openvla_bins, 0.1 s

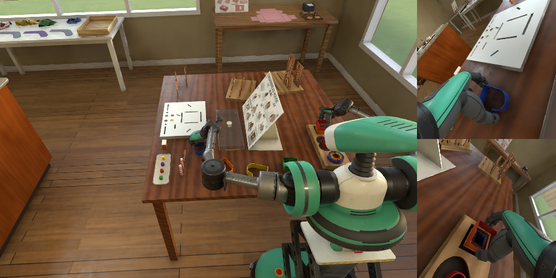R 673 -91 1490, 1 73 68, 2 -68 73, 61, tips 15 8 124, 24 83 125, 6 84 125, -10 43 55, -22 42 51. L -51 37 1437, 3 73 68, 83 36 -42, 78, tips 15 0 125, 23 -93 126, 6 -93 125, -10 -40 66, -21 -39 59. Base. Camera 1033, -3 -73 -68

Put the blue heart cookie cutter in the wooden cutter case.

128 129 130 128 128 128 122 128 128 128 128 128 128 128 128 128 128 128 128 128 128 128 128 128 128 128 128 128 151 128 127 128 128 130 128 128 130 128 128 128 128 128 128 128 128 128 128
